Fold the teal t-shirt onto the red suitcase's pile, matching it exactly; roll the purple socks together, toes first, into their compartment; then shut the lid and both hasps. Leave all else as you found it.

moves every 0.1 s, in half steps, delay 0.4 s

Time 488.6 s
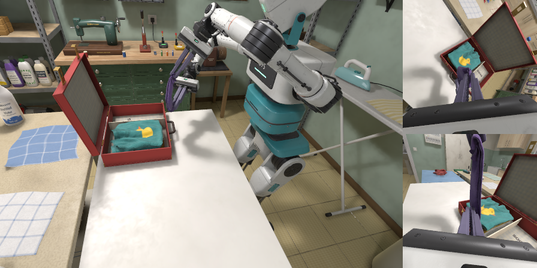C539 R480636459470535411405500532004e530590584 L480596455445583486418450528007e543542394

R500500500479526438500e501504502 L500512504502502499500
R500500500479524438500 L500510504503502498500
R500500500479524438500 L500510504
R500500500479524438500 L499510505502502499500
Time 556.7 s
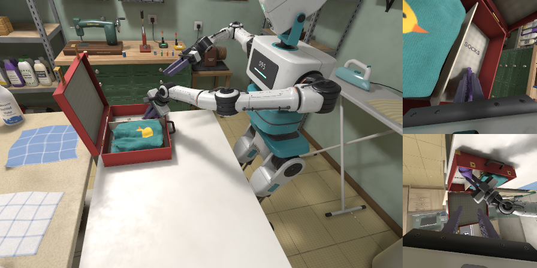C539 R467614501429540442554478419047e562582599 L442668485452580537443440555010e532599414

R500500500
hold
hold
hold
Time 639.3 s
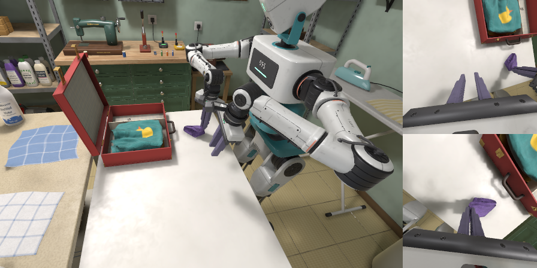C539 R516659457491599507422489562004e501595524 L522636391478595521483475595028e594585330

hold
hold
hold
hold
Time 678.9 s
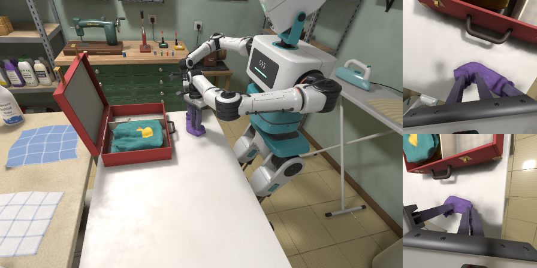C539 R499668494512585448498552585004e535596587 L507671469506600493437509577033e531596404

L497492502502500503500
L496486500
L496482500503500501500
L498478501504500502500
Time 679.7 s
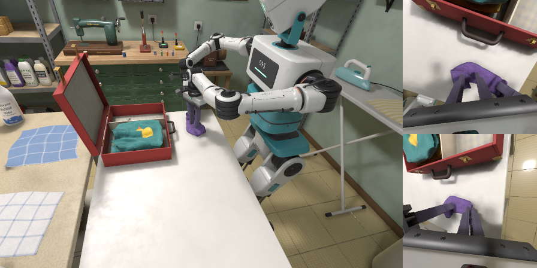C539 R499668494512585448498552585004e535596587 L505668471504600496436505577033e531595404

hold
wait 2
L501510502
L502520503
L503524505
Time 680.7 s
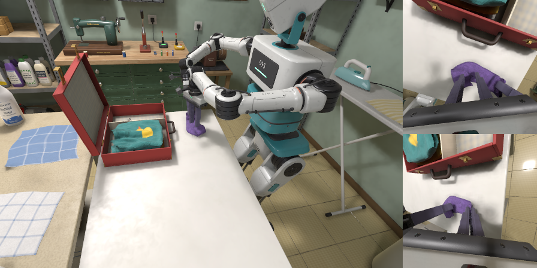C539 R499668494512585448498552585004e535596587 L505668471503600497436504577033e531595404

L503508501
L502504499
L503502498
L503500498
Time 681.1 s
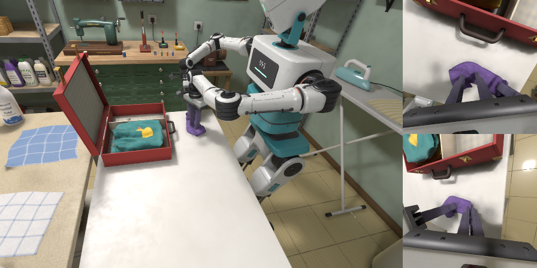C539 R499668494512585448498552585004e535596587 L506671472503600496436505577033e531597405

L502500496
L503500494
L503500494
L504500491
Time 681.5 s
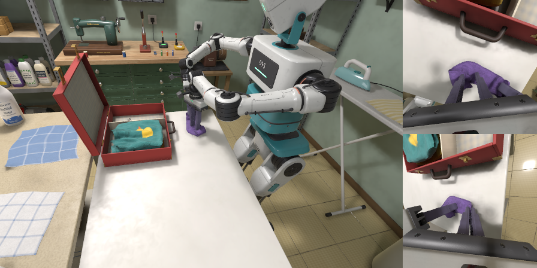C539 R499668494512585448498552585004e535596587 L506672472503600496436505577033e531597405

L503500489
L505500488
L505500488
L504500486
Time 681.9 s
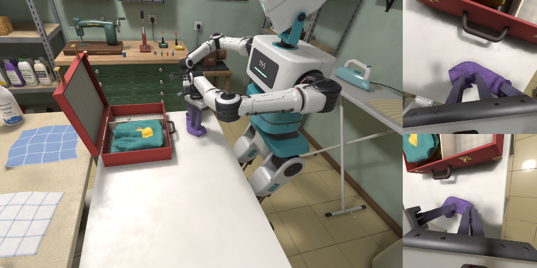C539 R499668494512585448498552585004e535596587 L507672471503600496436505577033e531597404

L505500485
L505500485
L504500484
L505502481
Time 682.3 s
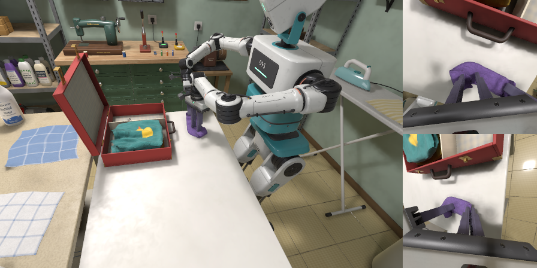C539 R499668494512585448498552585004e535596587 L508672468503600496436505577032e531597401

L503502482
L503500489
hold
hold
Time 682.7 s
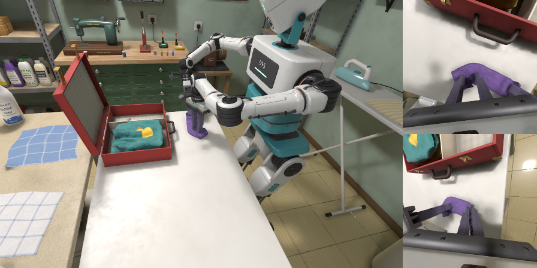C539 R499668494512585448498552585004e535596587 L509672464503600496436505577032e532597397

hold
L502500496
L505500493
L504502491
L502502492
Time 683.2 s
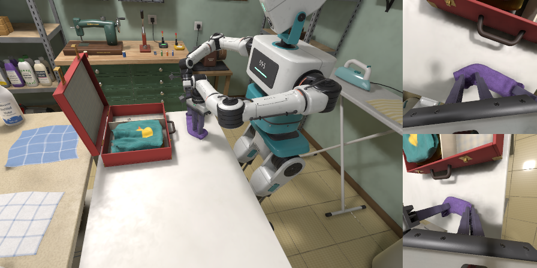C539 R499668494512585448498552585004e535596587 L510672463503600496436505577032e532597395

L502500492
L502500492
hold
L501500497
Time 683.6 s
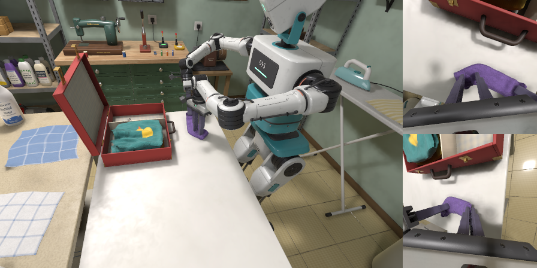C539 R499668494512585448498552585004e535596587 L510672461503600496436505577032e532597393

L502500499
hold
L500498500
L500494500
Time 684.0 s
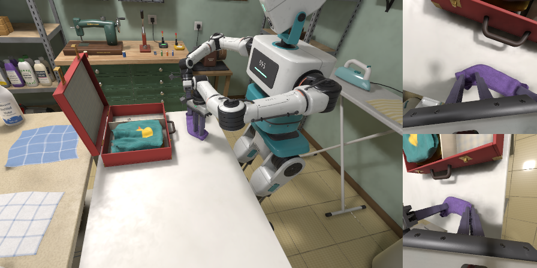C539 R499668494512585448498552585004e535596587 L511672460503600496436505577032e533597392

L500492500
L500492500
L498490501
L498488501
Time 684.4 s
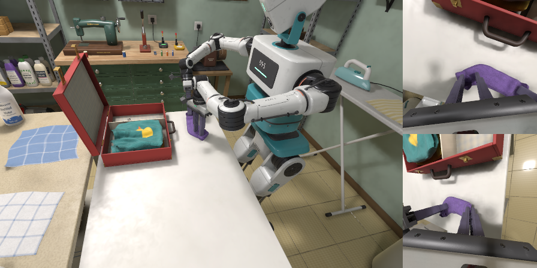C539 R499668494512585448498552585004e535596587 L511672460503600496436505577032e533597392

L498488501
L498490501
L499494503
hold
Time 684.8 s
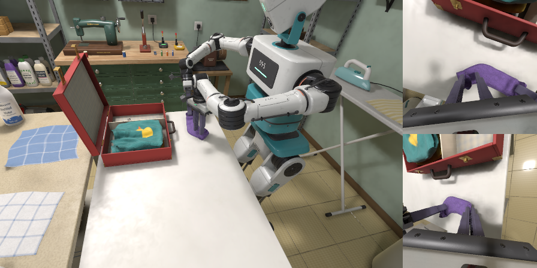C539 R499668494512585448498552585004e535596587 L511670460503600496436505577033e532596392

L500500500
hold
hold
hold
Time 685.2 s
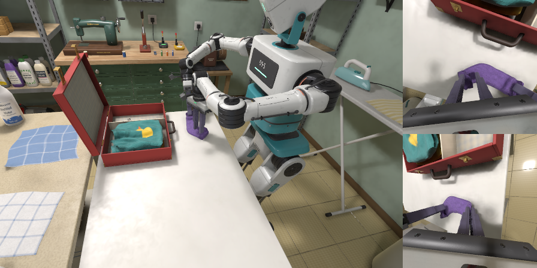C539 R499668494512585448498552585004e535596587 L511668460503600496436505577033e532595392

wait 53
L498506501
L499514503
L498516504
L496512505
L496508505
L496506505
L494504506
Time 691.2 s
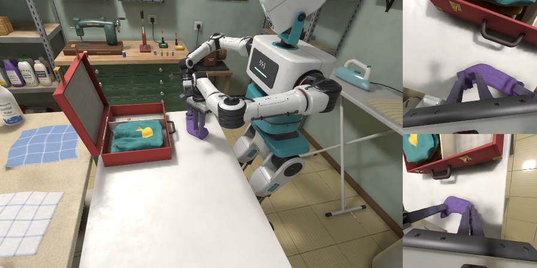C539 R499668494512585448498552585004e535596587 L510669460503600496436505577033e532596392

L492502507
L489502509
L488502511
L488500511
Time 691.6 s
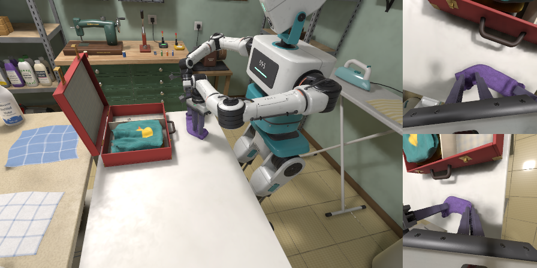C539 R499668494512585448498552585004e535596587 L510671461503600496436505577033e532597394

L488500511
L488500511
L490500510
L492500507
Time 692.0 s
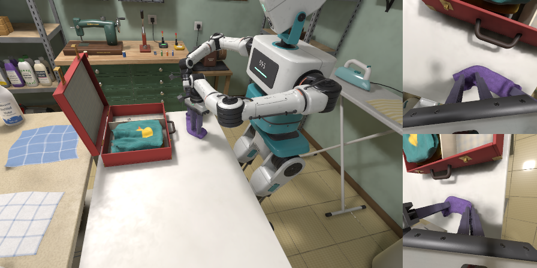C539 R499668494512585448498552585004e535596587 L507672463503600496436506577033e532597396

L496500505
L497494502
L498488501503498501503
L500480500504498502500
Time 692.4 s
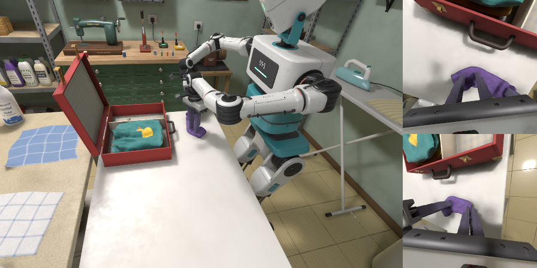C539 R499668494512585448498552585004e535596587 L505672466503600495436506577033e531597400

L502478499502498503500
L504478500501498502500
L504482500503498501504
L507488496504498502500
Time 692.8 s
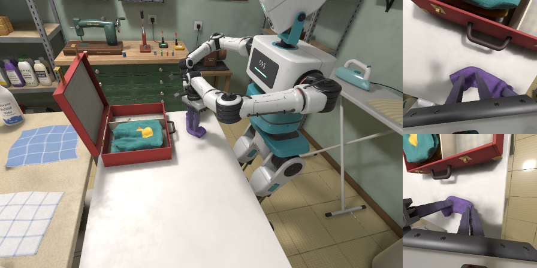C539 R499668494512585448498552585004e535596587 L504670466503600496436505577033e531596400

L511494491504498502503
L518496487502496503500
L524496482502496503503
L528498477504498502500
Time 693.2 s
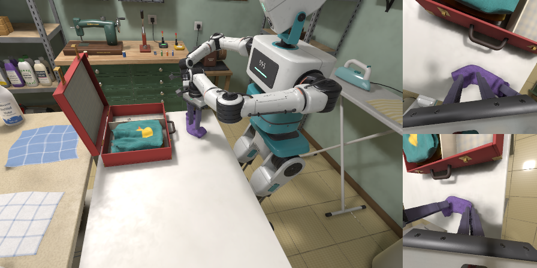C539 R499668494512585448498552585004e535596587 L505666466501600498435502576040e531594397

L528500477504498502500
L517500486
L506500494
hold
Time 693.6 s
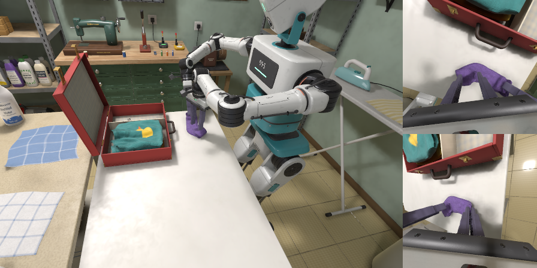C539 R499668494512585448498552585004e535596587 L509665463498600500433499574046e532594391

hold
hold
hold
hold
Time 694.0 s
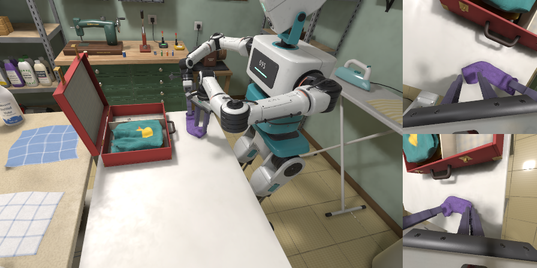C539 R499668494512585448498552585004e535596587 L513664460497600502432496574046e533594386

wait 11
L500508500504498502500
L501516502506496506500
L503518501506496506500
L501516502507496505500
L501516502507496505500
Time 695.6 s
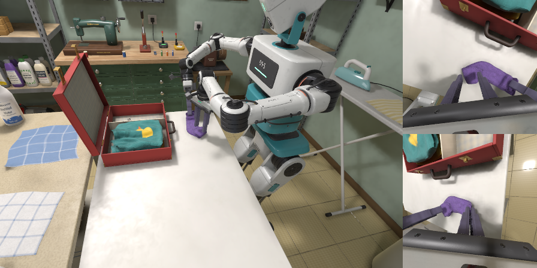C539 R499668494512585448498552585004e535596587 L512665460497600502432496573046e533594386

L501514502506496506500
L500512500
L500512500
L500512500
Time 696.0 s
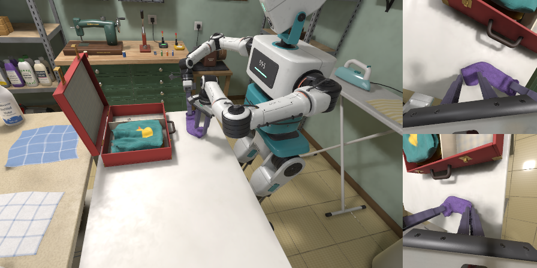C539 R499668494512585448498552585004e535596587 L513668460492599507430489571046e535597383

L500512500
L500510500
L500508500
hold
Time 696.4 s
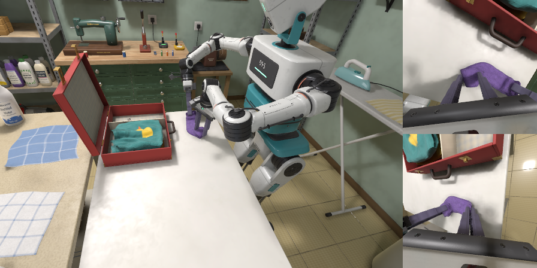C539 R499668494512585448498552585004e535596587 L513671461490599509429487570046e536599381

L500502500
hold
hold
L500502500
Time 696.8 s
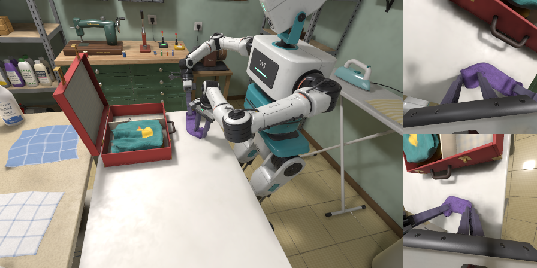C539 R499668494512585448498552585004e535596587 L513673461490599509429487570046e536600381

L500502500501500502496
L502502499
L503500498
L502500496
L502500496499500498496
L502500496
L502498496500500500496
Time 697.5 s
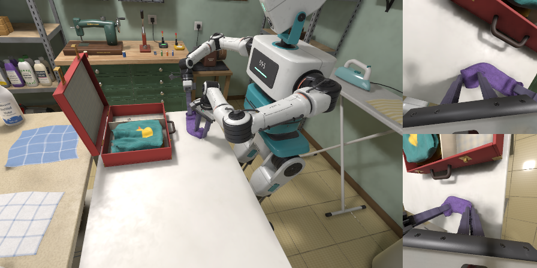C539 R499668494512585448498552585004e535596587 L513673460490599509430486570046e536600381

hold
L503500498500500500496
L505500497
L504500495500500500496
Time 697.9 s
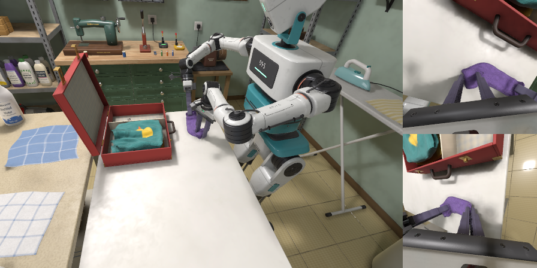C539 R499668494512585448498552585004e535596587 L514673460490599509429487570038e536600381

L502500496
L502500496500500500496
hold
hold
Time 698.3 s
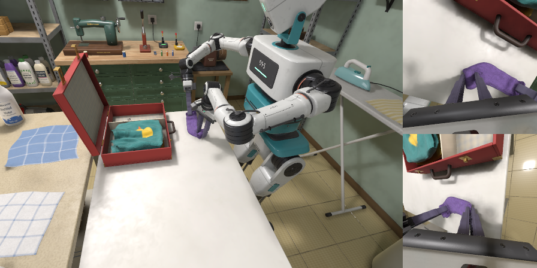C539 R499668494512585448498552585004e535596587 L514673459490599509430486570030e537600380

hold
L502500499500500500496
hold
L503500498500500500496
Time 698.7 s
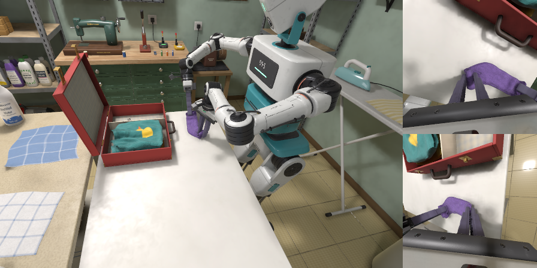C539 R499668494512585448498552585004e535596587 L515673458490599509429486570022e537600379

L503500498
L502500496500500500496
L502500496
L502500496500500500497
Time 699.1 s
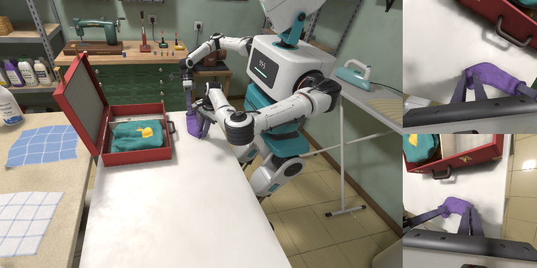C539 R499668494512585448498552585004e535596587 L515673458490599509429486569015e537600379

L503500498
hold
hold
L501500497499500498497
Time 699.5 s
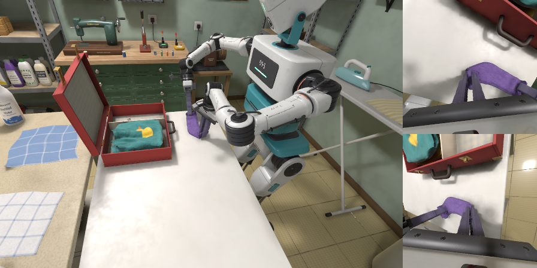C539 R499668494512585448498552585004e535596587 L516673458490599510430486570010e537600378

L501500497499500498506
L500500500500500500506
L500500500
hold
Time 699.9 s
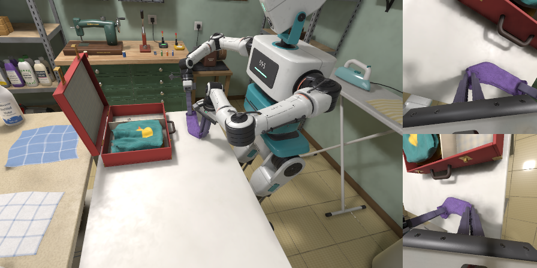C539 R499668494512585448498552585004e535596587 L516673457490599510429486570009e538600377

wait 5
L500496500499500498500
L498492501495500496500
L498490501495502496500
L499488503495502496500
L498488504495500496500
